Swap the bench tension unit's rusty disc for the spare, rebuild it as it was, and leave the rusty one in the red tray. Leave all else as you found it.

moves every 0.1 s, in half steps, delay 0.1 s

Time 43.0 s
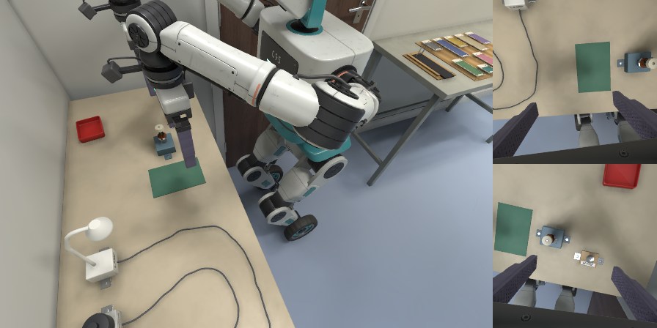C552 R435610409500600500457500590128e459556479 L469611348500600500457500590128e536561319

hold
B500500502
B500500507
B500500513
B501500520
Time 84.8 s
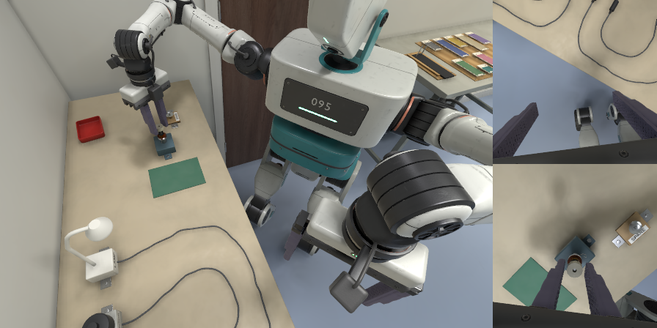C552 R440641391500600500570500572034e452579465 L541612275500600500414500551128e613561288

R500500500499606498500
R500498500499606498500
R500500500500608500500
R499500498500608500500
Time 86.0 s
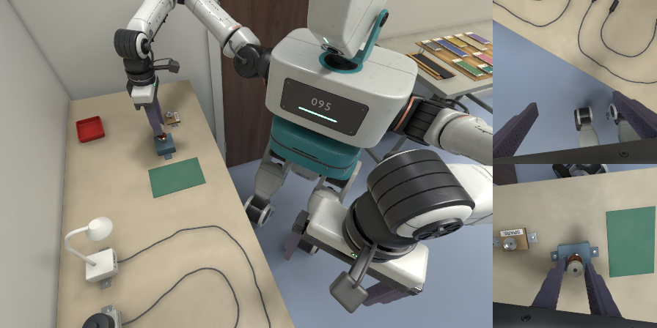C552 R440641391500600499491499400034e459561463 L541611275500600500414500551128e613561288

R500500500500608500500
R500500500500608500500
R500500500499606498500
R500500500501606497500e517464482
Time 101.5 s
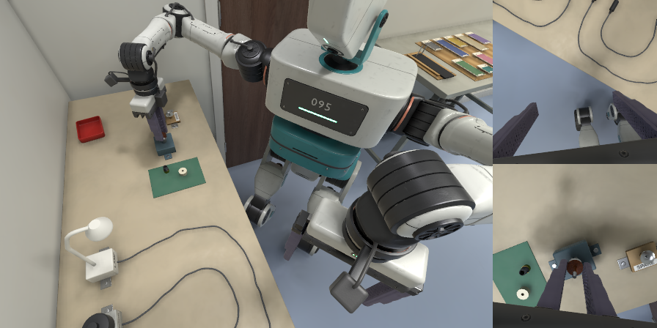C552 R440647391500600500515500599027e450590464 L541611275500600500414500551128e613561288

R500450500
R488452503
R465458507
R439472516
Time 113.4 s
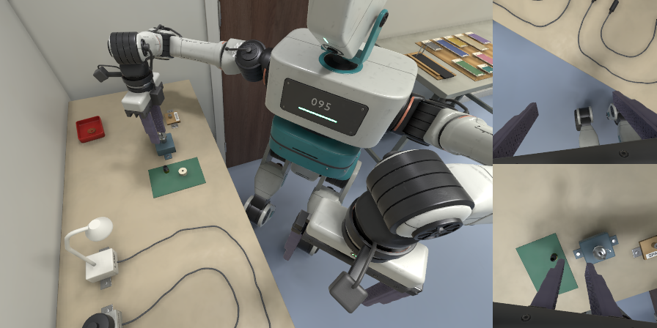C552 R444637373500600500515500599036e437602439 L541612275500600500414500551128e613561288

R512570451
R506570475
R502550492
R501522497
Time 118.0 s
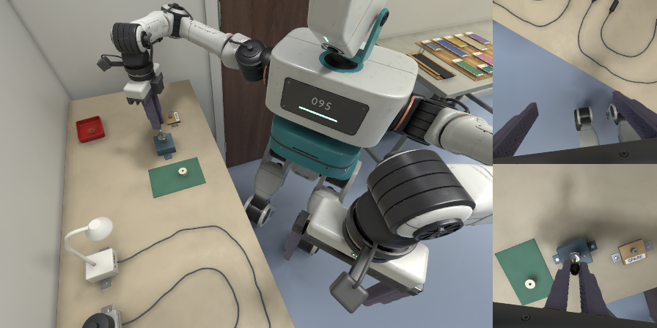C552 R440638391500600500514500599015e449590463 L541611275500600500414500551128e613561288

R499548498
R498540501
R500524500
R500510500
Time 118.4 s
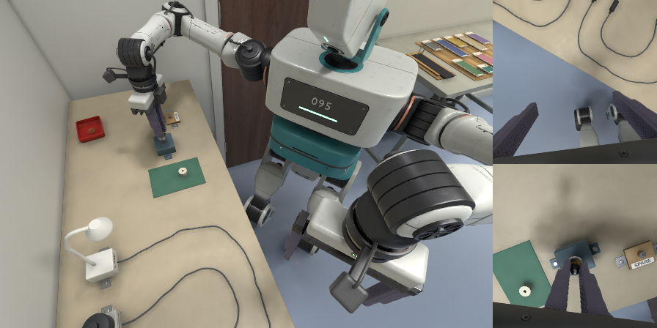C552 R440646391500600500515500599015e450589465 L541611275500600500414500551128e613561288

hold
hold
R500500500500498500519
hold
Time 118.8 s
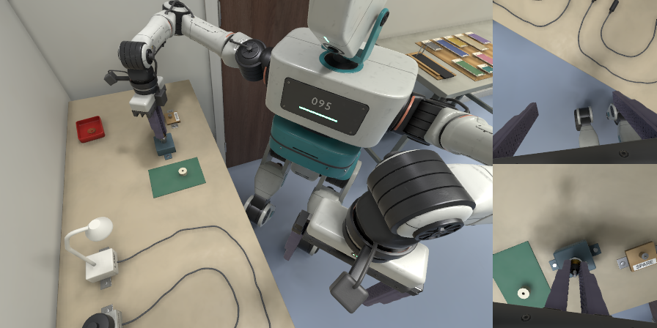C552 R440647391500600500514500599015e450588465 L541611275500600500414500551128e613561288

R500500500500500500500
hold
hold
hold
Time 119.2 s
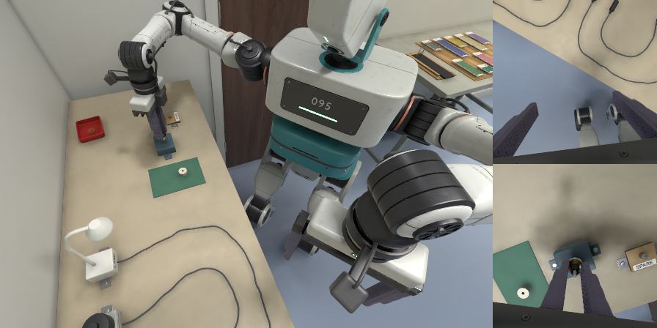C552 R440647391500600500514500599034e450588465 L541611275500600500414500551128e613561288

R500496500500500500508
R500476500
R502454496500498500500
R512446481500486500500
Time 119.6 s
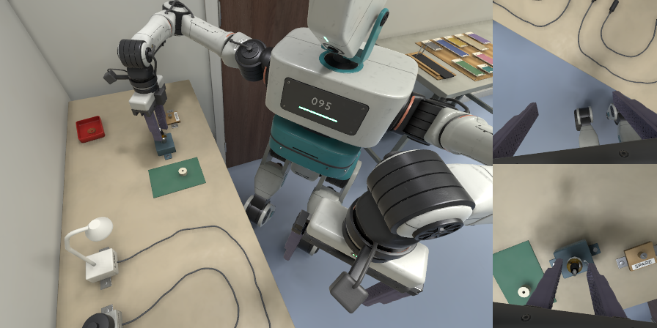C552 R440643391500600500514500599042e449589464 L541611275500600500414500551128e613561288

R525452464500474500500
R534472451500468500500
R538492447500466500500
R537502445500466500500
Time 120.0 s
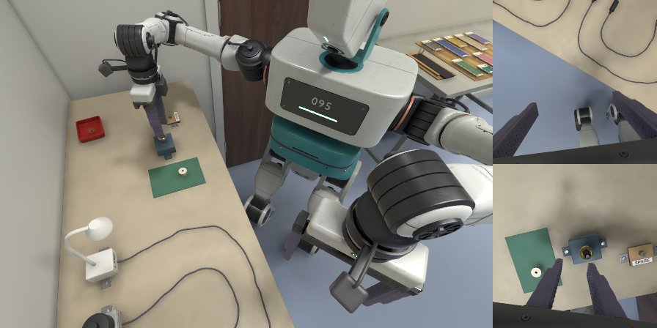C552 R446635382500600499494501600042e441596450 L541611275500600500414500551128e613561288

R537506445500466500500
R539516444500464500500e478522429
R538528447500464500500e485510444
R532548453500466500500e491506459
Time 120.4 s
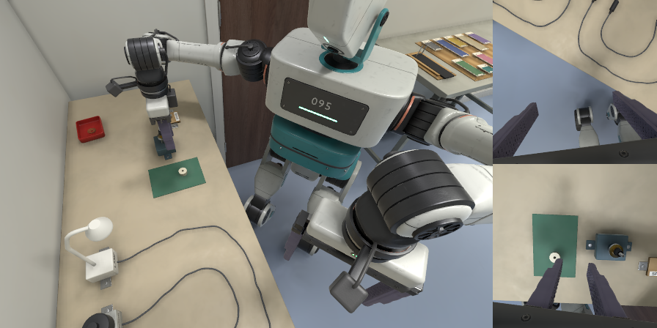C552 R454638370500600500467500594042e436601435 L541612275500600500414500551128e613561288

R526568461500470500500
R516572476500480500500
R508562490499488498500
R503536498
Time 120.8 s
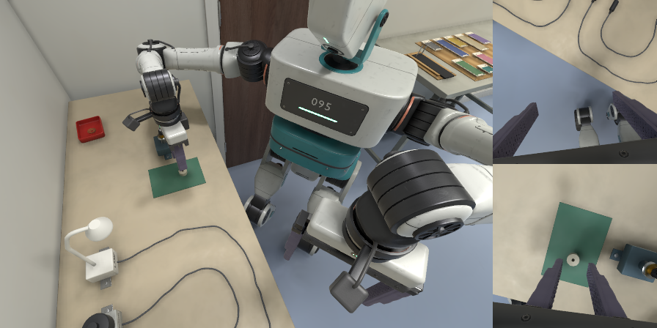C552 R459652363500600501449499586042e436605431 L541611275500600500414500551128e613561288

hold
hold
hold
R500514500
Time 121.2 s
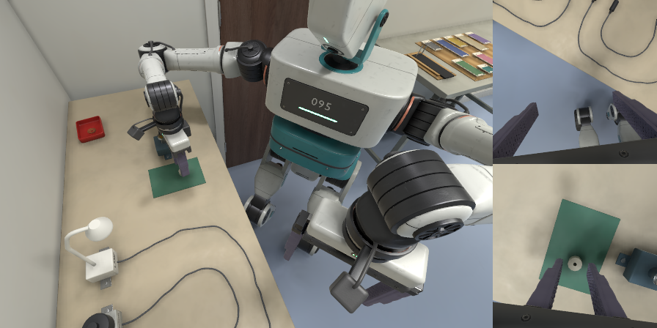C552 R459655363500600500448500586042e436605432 L541611275500600500414500551128e613561288

R499528498
R499528498
R500520500
R500512500
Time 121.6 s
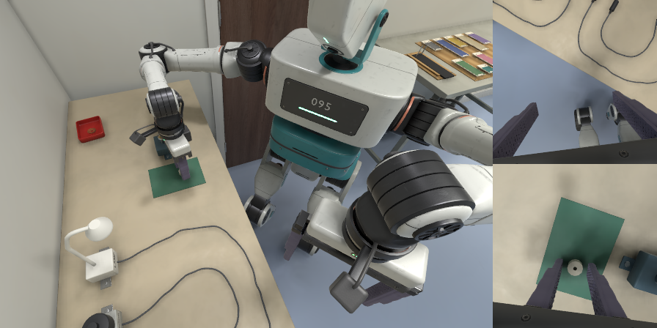C552 R459660363500600500448500586042e436607433 L541611275500600500414500551128e613561288

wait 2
R500500500500500500460
R500500500500500500460
R500500500500500500460
hold
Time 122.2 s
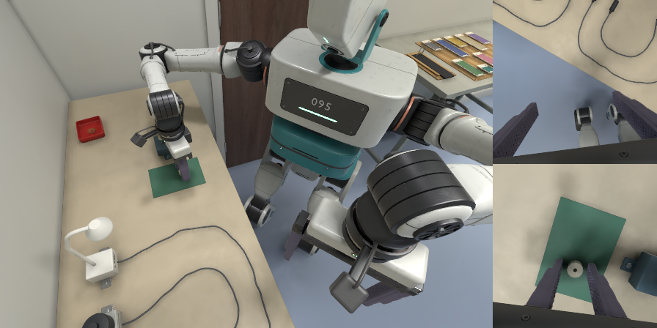C552 R459661363500600500448500586039e436607433 L541611275500600500414500551128e613561288

R500500500500500500461
hold
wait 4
R500492500
R500480500
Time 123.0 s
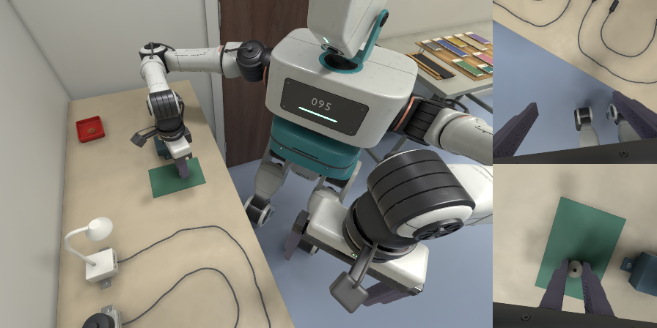C552 R459661363500600500448500586023e436607433 L541611275500600500414500551128e613561288

R500460500500498500500
R498442501500496500500
R495428510501492502500
R488418519501486502500
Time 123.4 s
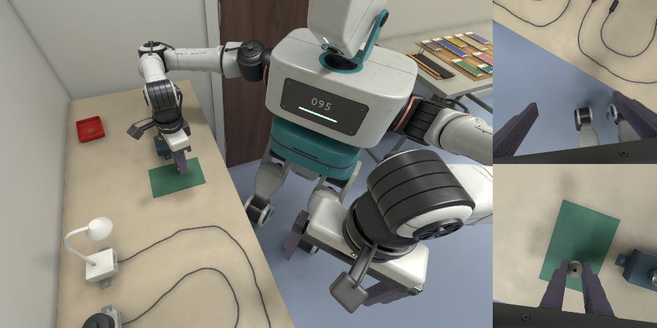C552 R459650363500600500446500584023e436604431 L541611275500600500414500551128e613561288

R475426536500480500500
R464442552500474500500
R457464564500470500500
R453482568503470501500
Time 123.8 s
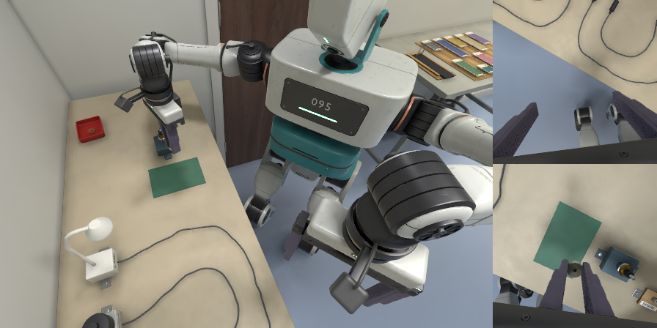C552 R453635372500600499432501574023e438599442 L541611275500600500414500551128e613561288

R452494571503470501500
R453500568500470500500
R462510553500474500500
R475516536501482502500
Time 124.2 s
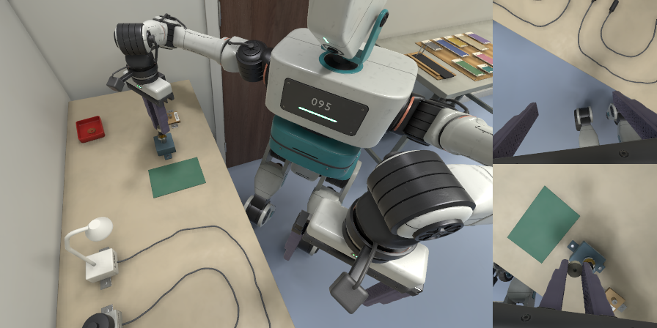C552 R442634387500600499418501557023e446593459 L541611275500600500414500551128e613561288

R487512517501490502500
hold
R500500500
hold
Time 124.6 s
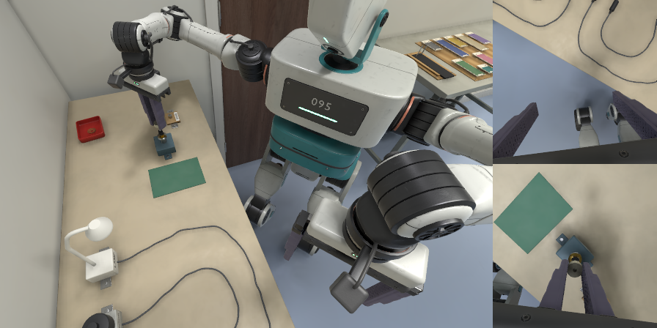C552 R440636391500600500414500551023e448591462 L541611275500600500414500551128e613561288

hold
R500502500
R497506499
R498512501
R500516500
R500516500
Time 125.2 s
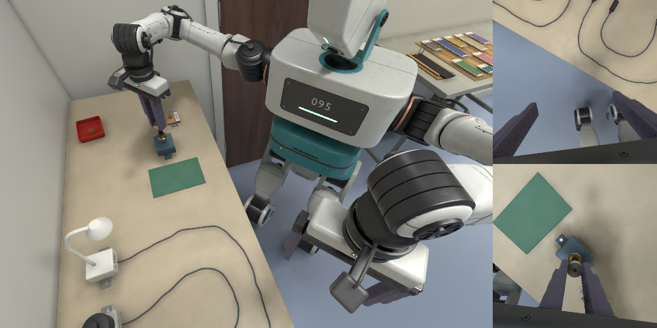C552 R440638391500600500414500551023e448591462 L541611275500600500414500551128e613561288

R500514500
hold
hold
hold
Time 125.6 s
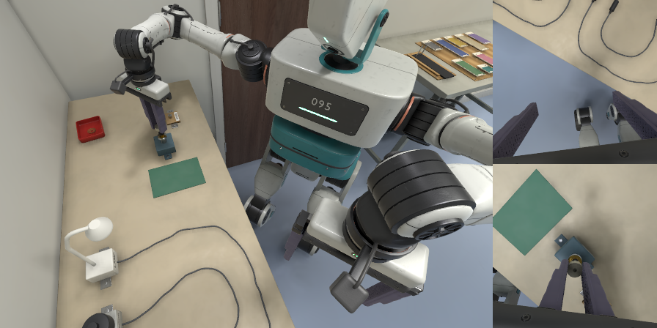C552 R440640391500600500414500551023e449591463 L541611275500600500414500551128e613561288

R500502500500544500500
R500502500500588500500
R500502500500602500500e498506501
R500502500500604500500
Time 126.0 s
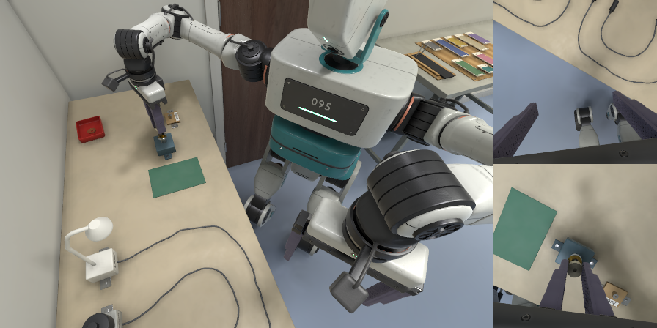C552 R440640391500600500451500587023e448591463 L541612275500600500414500551128e613561288

R500502500500604500500
R500502500500604500500
R500502500500604500500
R500502500498602501500
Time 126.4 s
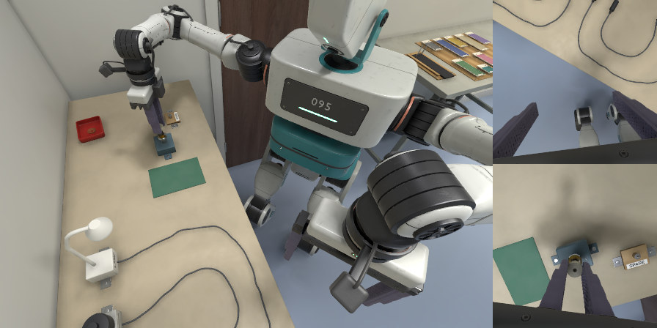C552 R440640391500600500528500596023e448591463 L541611275500600500414500551128e613561288

R499502498498602501500
R499502498499604498500
R499502498497604499500
R499502498498604501500
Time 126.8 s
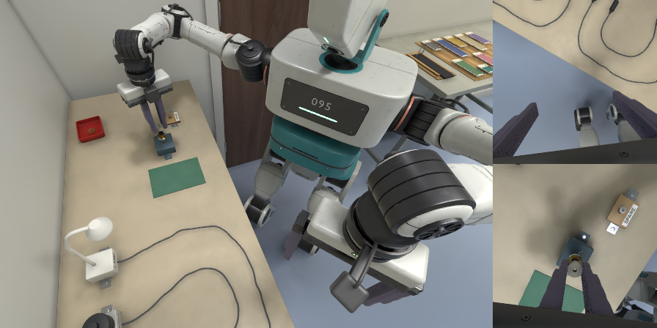C552 R440640391500600500588500548023e449590463 L541611275500600500414500551128e613561288

R499502498500604500500e498504501
R499502498498604501500
R499502498498602501500
R499502498500602500500
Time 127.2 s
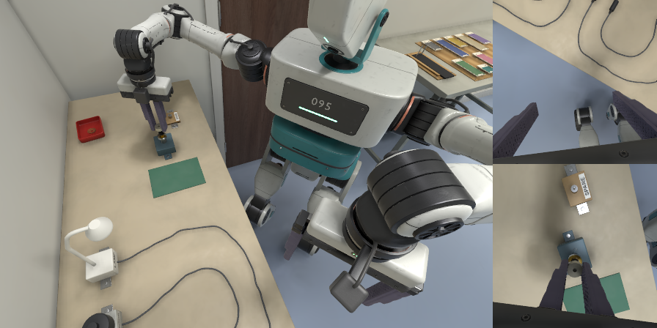C552 R440640391500600500596500471023e449590463 L541611275500600500414500551128e613561288

R499502498500604500500
R499502498498604501500
R499502498498602501500
R499502498500602500500
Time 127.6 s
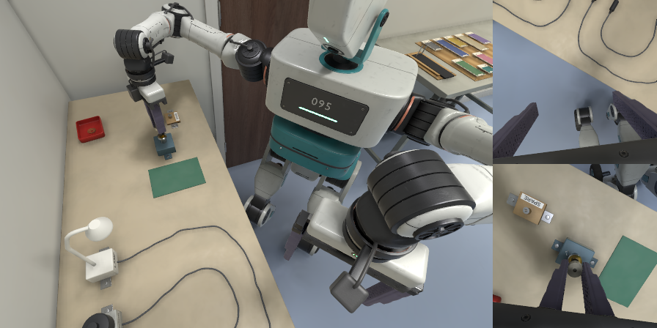C552 R440640391500600500547500412023e449590463 L541611275500600500414500551128e613561288

R499502498500604500500e498502497
R499502498498604501500
R499502498500602500500
R499502498500602500500
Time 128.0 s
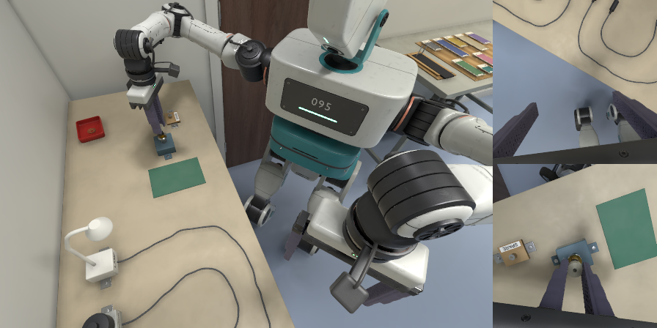C552 R440641391500600500470500405023e449590463 L541611275500600500414500551128e613561288

R499502498498604501500e500502500
R499502498500604500500
R499502498500602500500
R499502498498596501500
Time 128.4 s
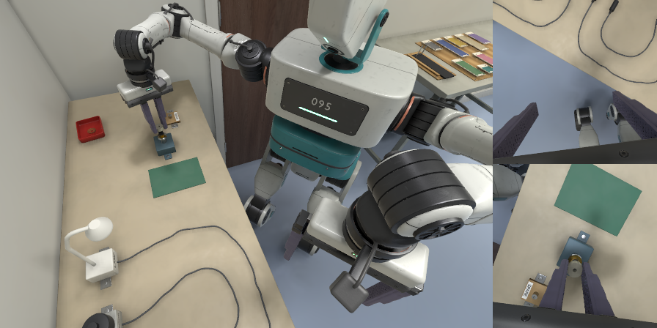C552 R440641391500600500411500454023e449590463 L541611275500600500414500551128e613561288

R500502500498560501500
hold
hold
R499502498500500500500
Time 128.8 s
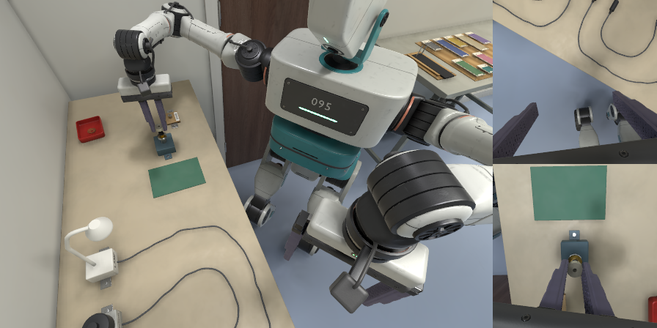C552 R440641391500600500402500480023e449589463 L541611275500600500414500551128e613561288

hold
hold
R500502500500498500511
hold
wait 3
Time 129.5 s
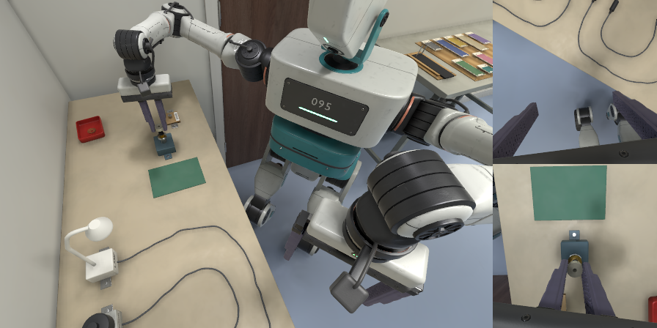C552 R440641390500600500402500479034e449589463 L541611275500600500414500551128e613561288

hold
R500500500500492500500
R500498500500458500500
R500498500500420500500
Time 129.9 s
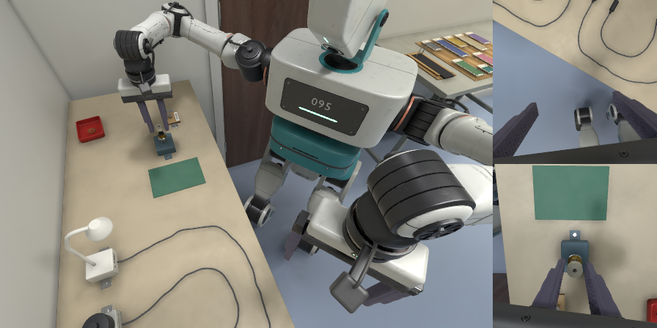C552 R440641391500600500406500466034e449589463 L541611275500600500414500551128e613561288

R500498500500402500500
R500498500500398500500
R500500500500398500500
R500500500500398500500e498508501
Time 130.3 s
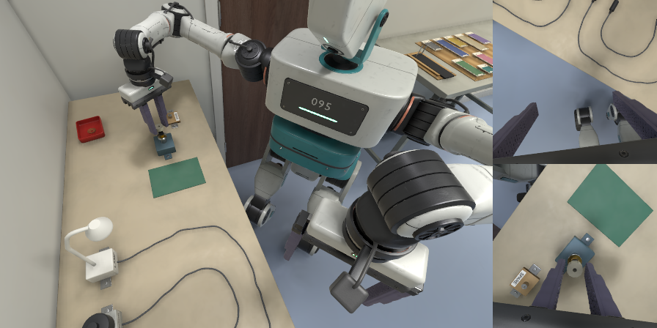C552 R440640391500600500456500410034e449589463 L541611275500600500414500551128e613561288

R500500500500400500500
R500500500500400500500
R500500500500398500500
R500500500500398500500
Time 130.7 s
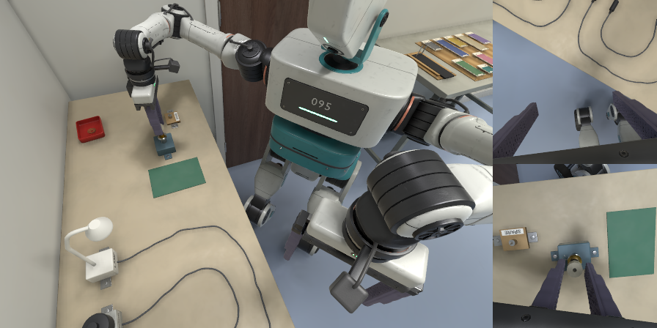C552 R440640391500600500532500405034e449590463 L541611275500600500414500551128e613561288

R500500500500400500500
R500500500500400500500
R500500500500398500500
R500500500500398500500
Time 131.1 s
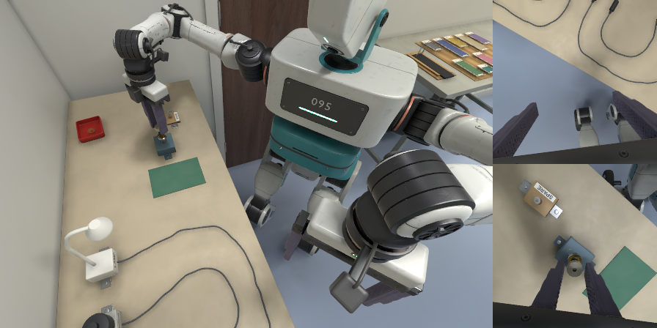C552 R440640391500600500589500455034e449590463 L541611275500600500414500551128e613561288

R500500500500398500500
R500500500500398500500
R500500500500400500500
R500500500500400500500e498508501
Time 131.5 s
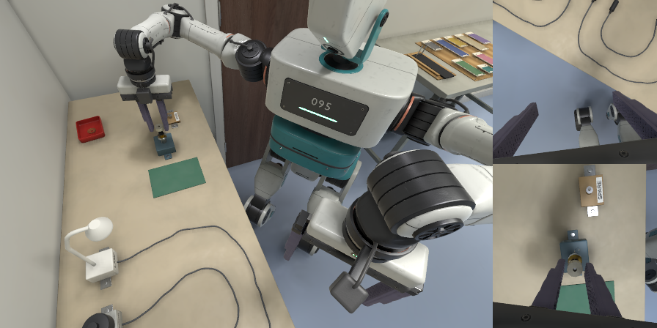C552 R440640390500600500595500530034e449590463 L541611275500600500414500551128e613561288

R500500500500398500500
R500500500500398500500
R500502500500400500500
R500500500500400500500
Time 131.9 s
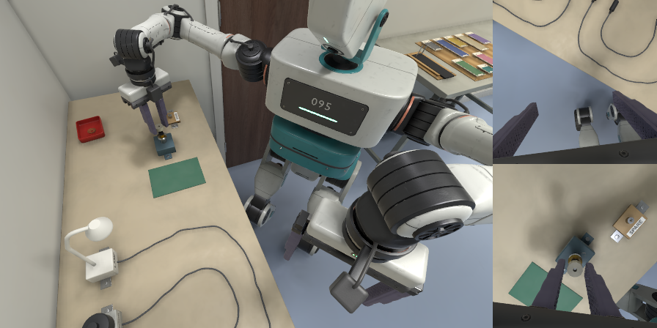C552 R440640390500600500547501588034e449591463 L541611275500600500414500551128e613561288

R500500500500398500500
R500500500501398502500
R500500500501400502500
R500500500502400499500
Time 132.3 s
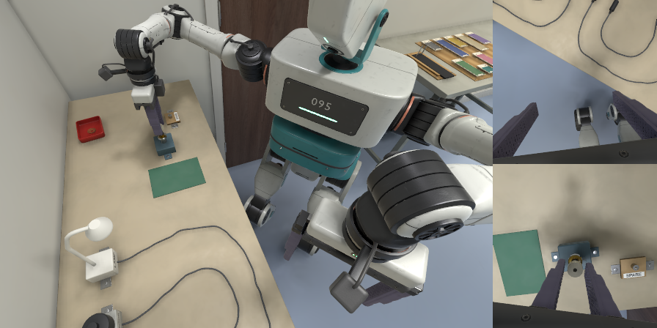C552 R440640390499600500471500596034e449591463 L541611275500600500414500551128e613561288

R500500500502398499500
R500500500500406500500
R500500500500442500500
R500500500500480500500
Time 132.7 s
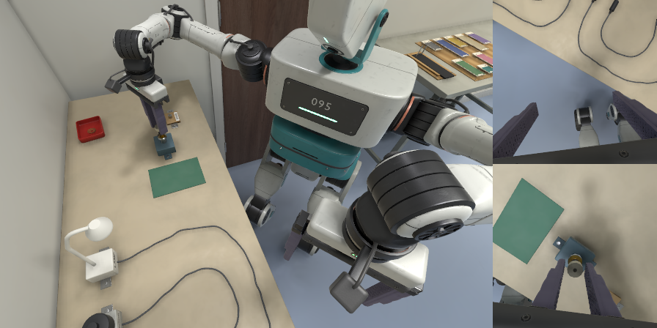C552 R440640391500600500420500560034e449591463 L541611275500600500414500551128e613561288

hold
R500500500500500500466
hold
hold
hold
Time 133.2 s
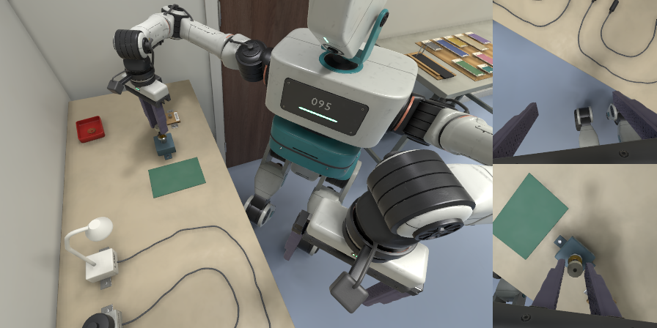C552 R440640391500600500419500559024e448591463 L541611275500600500414500551128e613561288

hold
hold
R500500500500508500500
R500500500500548500500
R500500500500588500500e499506503
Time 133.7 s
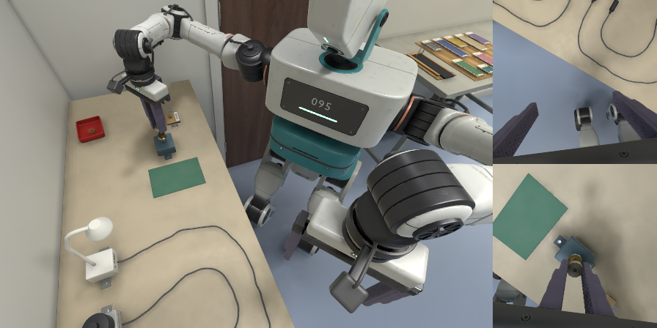C552 R440640391500600500424500565023e449591463 L541611275500600500414500551128e613561288

R500500500500604500500
R500500500500608500500
R500500500500610500500
R500500500500610500500
